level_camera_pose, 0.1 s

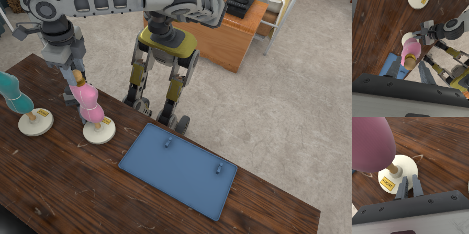R -288 758 459, 20 73 -65, -95 0 -30, 13. L -242 471 435, -1 100 0, 15 0 99, 46. Base. Camera 794, 7 84 54, 100 -8 0
R428690365520573435405500470013 L439618359499600500515500599046 B500500500

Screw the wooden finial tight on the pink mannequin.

R428692365520574435404500470013 L439618359499600500514500599006
